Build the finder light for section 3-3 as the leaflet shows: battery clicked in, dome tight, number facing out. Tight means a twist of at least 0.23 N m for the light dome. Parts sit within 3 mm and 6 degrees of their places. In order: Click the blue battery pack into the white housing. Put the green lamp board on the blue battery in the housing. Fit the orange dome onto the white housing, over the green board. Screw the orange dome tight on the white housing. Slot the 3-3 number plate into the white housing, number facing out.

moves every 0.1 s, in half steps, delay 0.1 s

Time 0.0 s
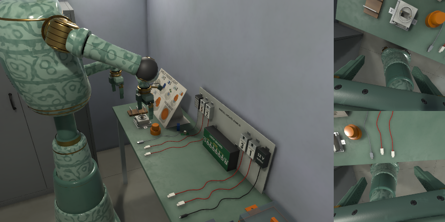C530 R471679548500600500554500416110e479590484 L424685618500600500553500415110e359635586

hold
Le496500511
Le489500527
Le486500533
R498498500
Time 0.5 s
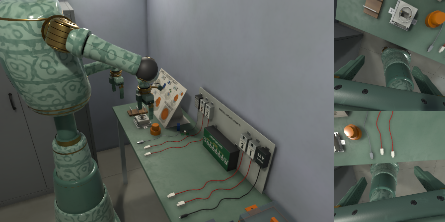C530 R472679548500600500554500416110e479590484 L424685618499600500553501415110e358635590

hold
L500498498
hold
hold
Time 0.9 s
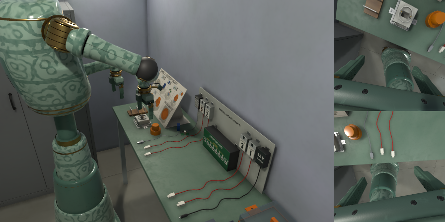C530 R471679548500600500554500416110e479590484 L424685618500600500553500415110e357635591

hold
B501498496
B504495486
B508490472
B512485460
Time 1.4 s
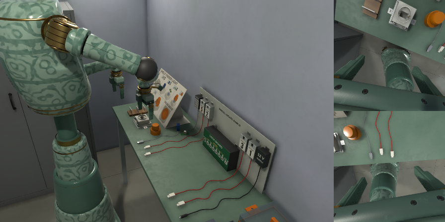C530 R473678545500600500551500414110e480590479 L427685616500600500551500414110e362635590

B516479448
B518476440
B520473432
B521471425
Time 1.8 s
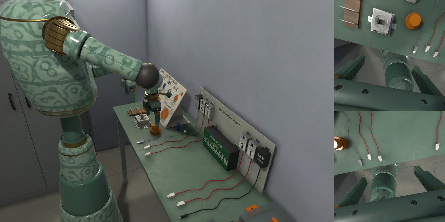C530 R485679525500600500537500407110e481590456 L451685602500600500537500407110e384635586

B522470423
B522469422
B522469423
B521471428
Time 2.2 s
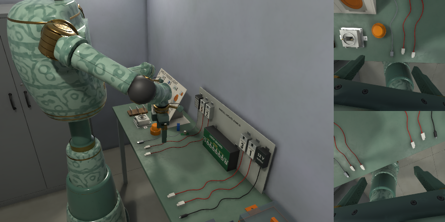C530 R496679492499600500515500401110e476590427 L480685575500600500515500401110e411635575

B519474433
B517478442
B514482452
B511486464
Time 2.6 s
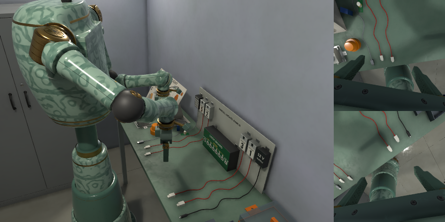C530 R499679464499600500496500400110e468590405 L499685548500600501496501400110e430635562

B507491477
B503496489
hold
hold
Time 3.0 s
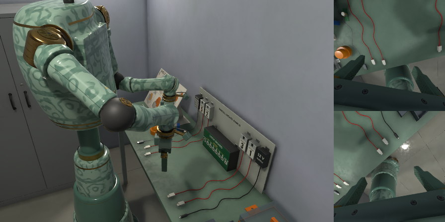C530 R499679455499600500490500400110e465590400 L503685539500600501490501400110e434635559

hold
hold
hold
L505498513500490498460
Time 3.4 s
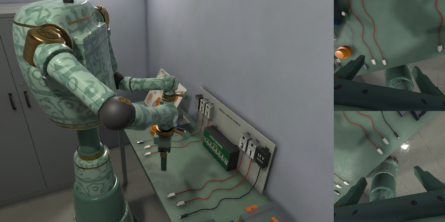C530 R498679456499600500491500400110e465590400 L503685540500600500490500400110e434635559

L509498533499478496460
L517498562501458494460
L526496587502440491466
L534494609502426489500
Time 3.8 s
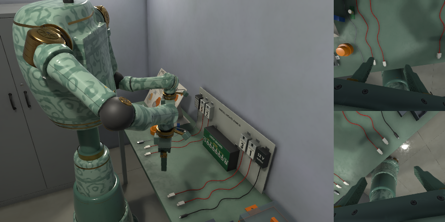C530 R498679456500600500491500400110e465590400 L505684547502600501507500400070e433635560

L537494621504418487500
L536494625507416486500e515496525
L536494627510414488500e527494525
L536492627512416489500e539490521
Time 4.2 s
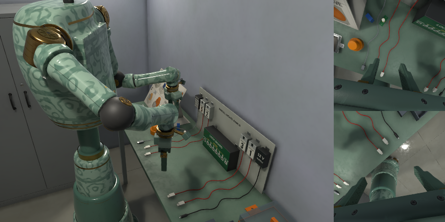C530 R498679456500600500491500400110e465590400 L513683575509599508566500425046e437635566

L534492626513416491500e549484519
L532492616513422493500e555480520
L527492603511430496500e555478521
L519494576510450498500
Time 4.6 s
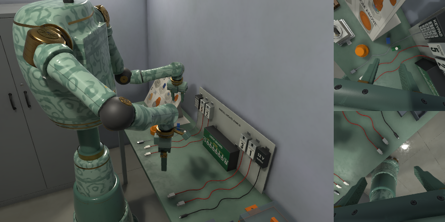C530 R498679456500600500491500400110e465590400 L518682597507598520595500468046e444632569

L512494549508468498500
L504496522504484499500
L501498506
hold
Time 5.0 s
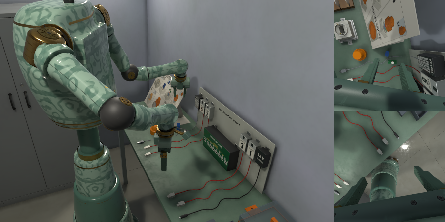C530 R498679456499600500491500400110e465590400 L521681609501597526600500496046e452629572

hold
hold
R498506500 L500506500e502506491
R498516500e507508503 L500516500e506516478
R500528500e511514502 L498528498e507528472
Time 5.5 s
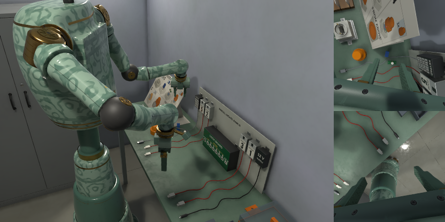C530 R498679456500600500491500400110e465591400 L521682609501597526600500495046e452629572

R500538500e509526502 L500538498e507536474
R500548500e507536505 L500548498e509540476
R500550500e507538505 L500550500e508540480
R498548500e507538503 L500550500e507540482
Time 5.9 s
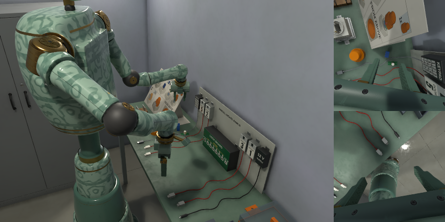C530 R498687456500600500491500400110e467596401 L521690609501597526600500495046e454636566

R500544500e504538501 L500544500e507540484
R500540500e504536499 L500538498e505540485
R500540498e504536499 L498538500e505540487
R498542500e504536501 L498542500e505540487
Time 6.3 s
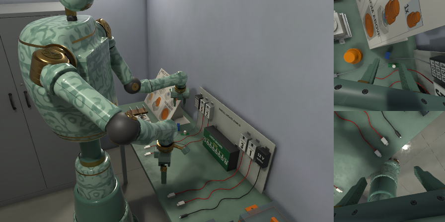C530 R498697456500600500491500400110e468604401 L521700609501597526600500495046e455644563

R498538500e504536501 L500540500e505538487
R498536500e504536499 L500536500e506538489
R500538500e506536499 L500536500e506538489
R500540500e506536501 L500540500e507540486
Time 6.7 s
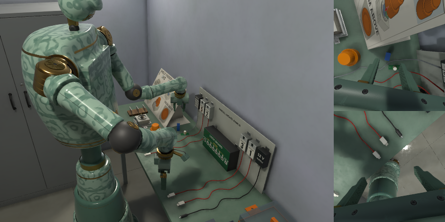C530 R498706456499600500491500400110e469612401 L521708609501597526600500495046e456653561

R500542500e506538501 L498544500e507540486
R498542500e506538499 L498542500e507540486
R498542500e506538501 L500540500e509538484
R500540500e506536501 L500540500e511538484
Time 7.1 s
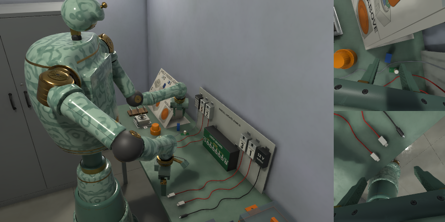C530 R498715456500600500491500400110e470620402 L521717609501597526600500495046e458661558

R500538500e508536500 L500538500e511538482
R500534500e507532496 L500534500e512538479
R500524500e507524496 L500522500e514528477
Re506508499 L500510500e512512479
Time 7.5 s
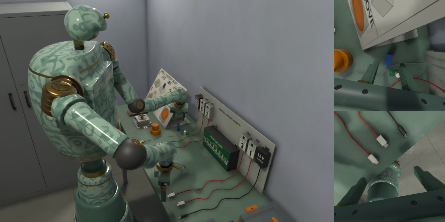C530 R498723456500600500491500400110e472627401 L521725609501597526600500495046e460669554

Le508500488
hold
hold
hold
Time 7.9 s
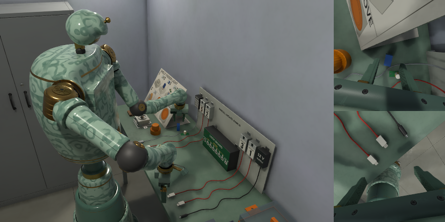C530 R498724456500600500491500400110e472628401 L521727609501597526600500495046e462670551

L498510500500502500500
L496522503
L497532505
L499538504
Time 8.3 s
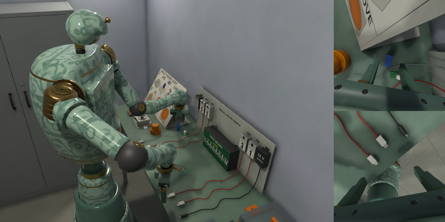C530 R498724456500600500491500400110e472628401 L521729609501597526600500494046e461671552

L498534502
L498526500
L498514500
hold
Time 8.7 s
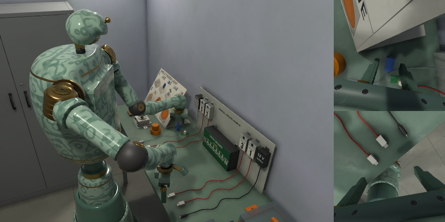C530 R498724456500600500491500400110e472628401 L521736610501597526600500494046e460672555

hold
L500500500500500500460
L500500500500500500460
L500498500500500500466
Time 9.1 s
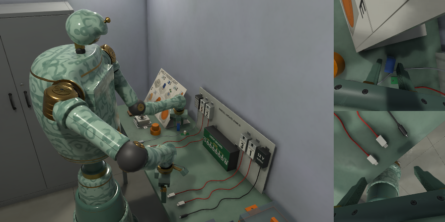C530 R498724456500600500491500400110e472628401 L520737610501597526600500494021e460672555

hold
L500496500
L500486500500502500500
L498472498500508500500
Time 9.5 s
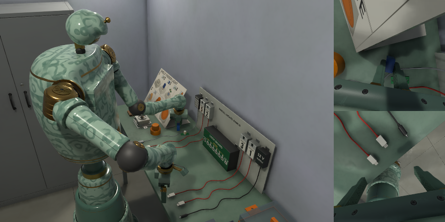C530 R498724456500600500491500400110e472628401 L521736610501597526600500494018e460672555

L493462493500524500500
L485458489500540500500
L470456484500556500500
L453458481500566500500e429530492
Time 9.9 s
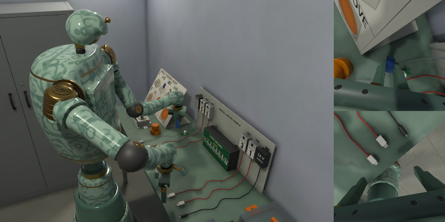C530 R498724456500600500491500400110e472628401 L519728608507597525596500473018e458673552

L436460486500576500500e401540526
L425466495500584500500e394538542
L418470506498590500500e401528544
L413474515498592502500
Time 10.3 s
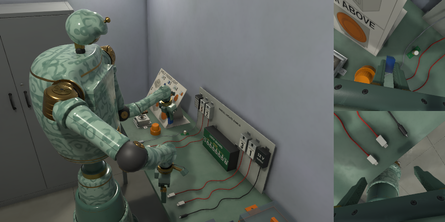C530 R498724456499600500491500400110e472628401 L505720605520596518566500425018e439680553

L416478527500590502500
L417482535500592500500
L418484541498592500500
L418486547498592500500
